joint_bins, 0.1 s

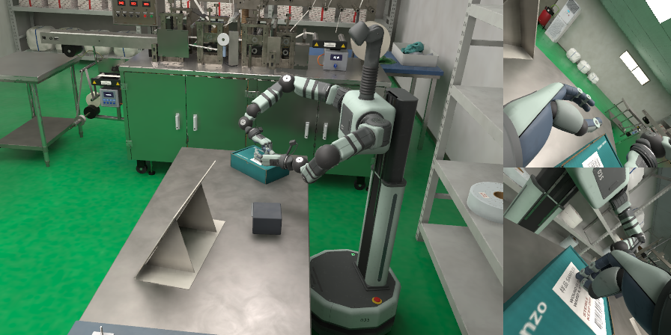R joints 103 33 46 77 27 -75 -148, 439 -148 885, -23 29 -93, -55 75 37, 0, tips 12 40 100, 21 43 106, 3 41 104, -10 42 102. L joints 89 38 41 120 -59 36 -16, 506 17 991, 32 -95 8, -94 -30 18, 22, tips 13 -22 104, 20 -57 105, 5 -57 105, -8 -34 56. Torso joints 716. Base. Camera 796 1860 1814, -12 -89 -44, -99 12 3

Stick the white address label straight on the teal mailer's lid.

128 128 128 127 128 127 128 0 128 128 128 128 128 128 128 128 128 128 128 128 128 128 128 128 128 128 128 70 128 128 128 128 128 128 128 128 128 128 128 128 128 128 128 128
